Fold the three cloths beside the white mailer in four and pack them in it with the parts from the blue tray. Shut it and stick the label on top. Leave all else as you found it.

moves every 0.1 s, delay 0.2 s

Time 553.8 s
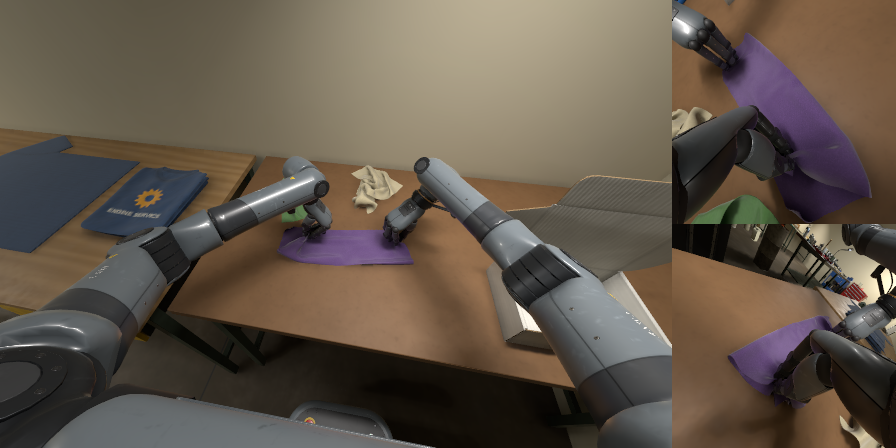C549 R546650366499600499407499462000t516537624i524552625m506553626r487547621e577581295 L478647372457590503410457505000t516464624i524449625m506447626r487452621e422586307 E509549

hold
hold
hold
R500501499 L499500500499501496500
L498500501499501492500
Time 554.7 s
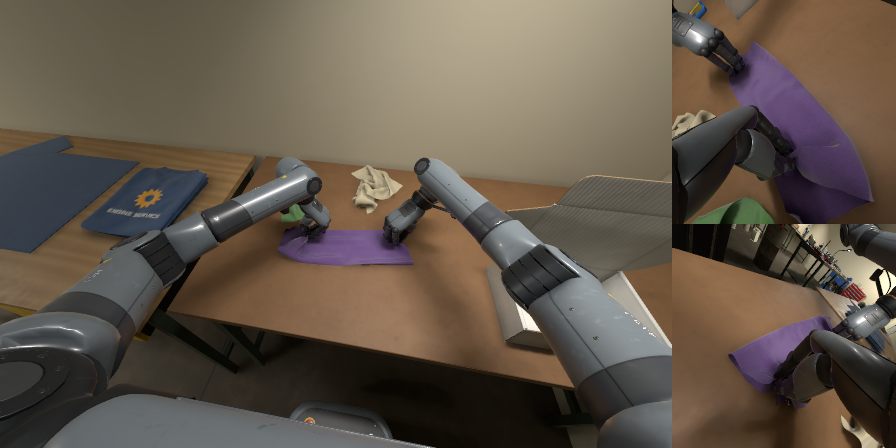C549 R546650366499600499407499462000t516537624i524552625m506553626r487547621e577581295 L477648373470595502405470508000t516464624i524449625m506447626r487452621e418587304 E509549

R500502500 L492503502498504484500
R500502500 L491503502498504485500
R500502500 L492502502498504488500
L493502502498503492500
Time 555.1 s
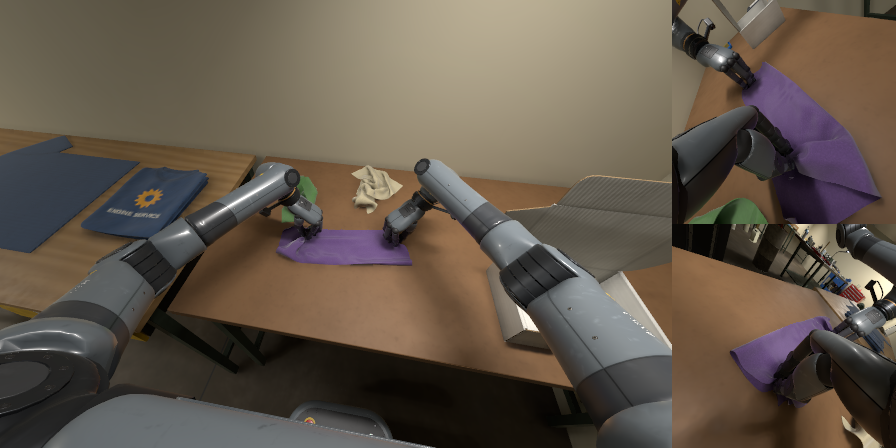C549 R546651366498600499407498462000t516537624i524552625m506553626r487547621e576581295 L475649374496600501401496514000t516463624i524449625m506447626r487452621e415589301 E509549

L496502501499502495500
R501502500
hold
hold
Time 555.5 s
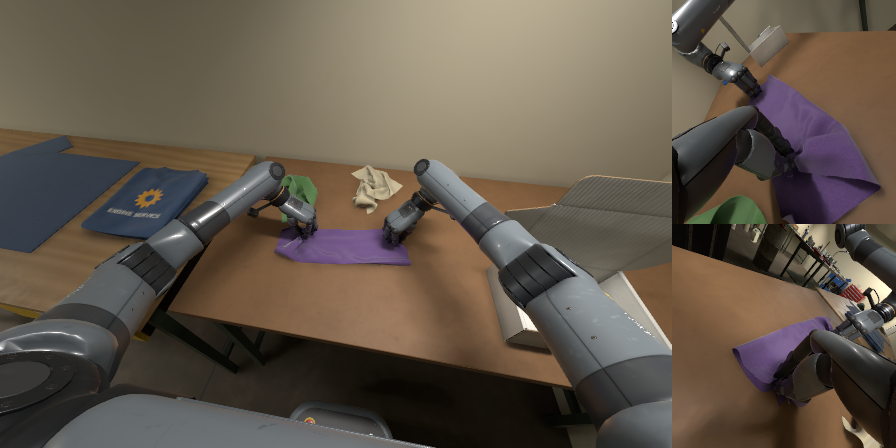C549 R546651366498600499407498462000t516537624i524552625m506553625r487547621e576581295 L473649374505600499402505518000t516463624i524449625m506447626r487452621e416590301 E509549

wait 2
R502502500500501500500t502520493i499488495m500493497r500501500 L498502501t503479492i499513494m500507496
Rt501509497i500498499m500501499r499508501 L497502501t502490496i500502498m500498498r499492501
R503502501500501500500t500491499i501513501m500511499r498517501 L496502501t501510500i501484501m500488500r498477502
R504502501t500480499i502522500m500522499r498524500 L495502501t500523500i503473501m500478500r497470500
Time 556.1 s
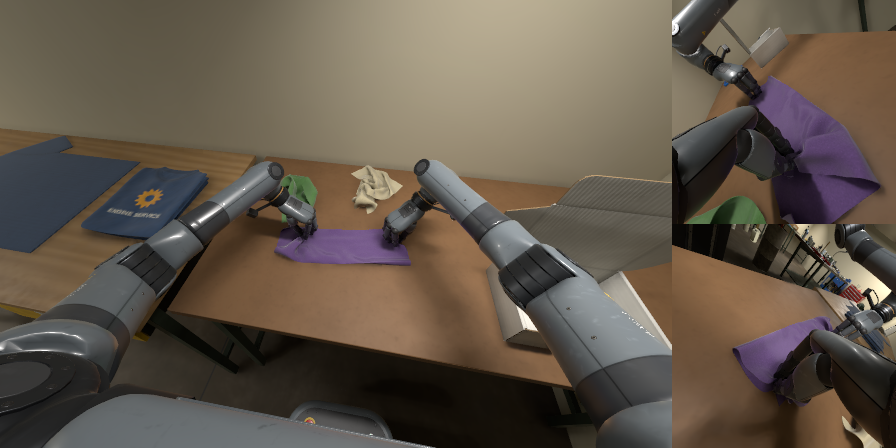C549 R546651366498600500407498463000t516537624i524552625m506554626r487550622e577581295 L473649374505600499402505518000t516462624i524447625m506446625r487450621e416590301 E509549

R503501501499502499500t500477500i502521500 L496501501500500501500t500527500i502479499m500480499r498478499
R503501501t500485500i502519498m500513500r499508499 L496501501t500524499i501486498m500487499r499490498
R503501501500501500500t500492499i501514497r499507499 L496502501t500518499m500493500r500496499
R502501501t500498500i501510498 L495501501t500512499i500497500
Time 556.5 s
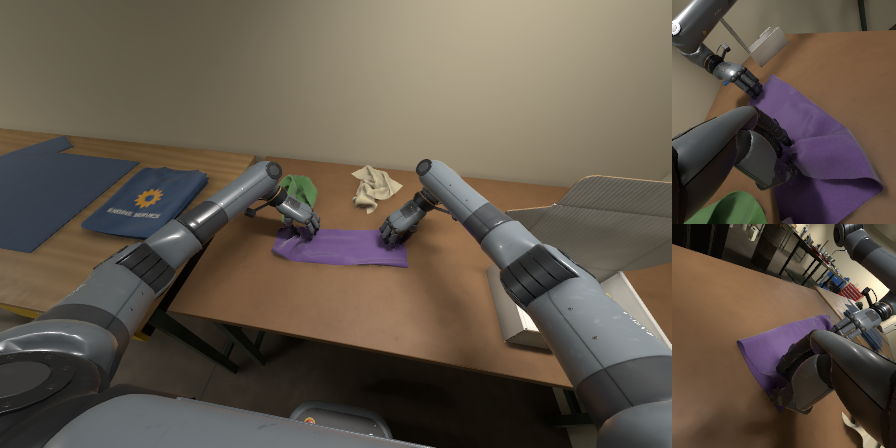C549 R547651366498600499406498465038t517519624i526573625m506574625r485572622e576581295 L471650374504600499402504518040t517482623i526424625m506425624r485422622e415589301 E509549

R502501501500501500500t500501500i500501500 L495501501m500498500
R502501501i499495502r500501500 L495502501t500504500i500501500m500501499r500501500
R503501502500501500500m500499500 L496501501499499501500t500492501i500504500m500503499r501506500
R503501502500502500500i500496501 L496501501t501484500i499508499m500505499
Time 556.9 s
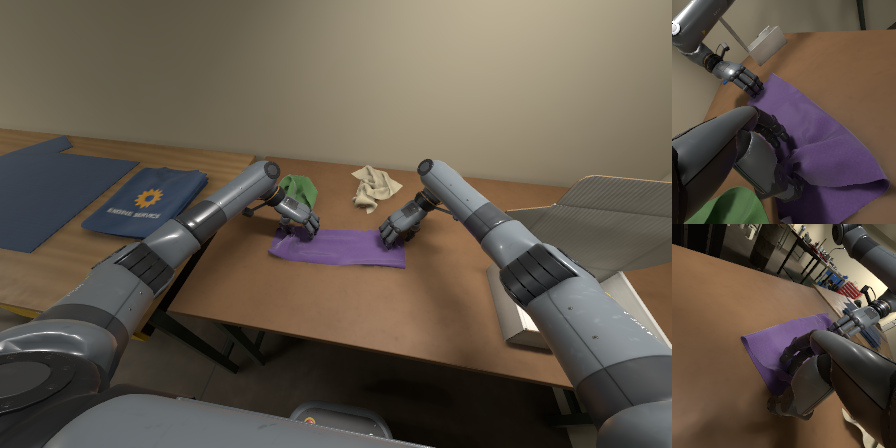C549 R548652367498600499406498466048t516515623i527582623m506578625r485577621e576581295 L469650375503600499402503518057t517494622i527420625m506420625r484420621e415589301 E509549

R503501501t501500500 L496502501t501480499i499509499m500505499
R503501501m500499500 L497502501t501486499i499507499m500505500r500504500
R503501501500501500500m500499500 L497502501t500494500i500504500m500505500r501506500
R503502501i500499500 L497501501m500505500r501507500
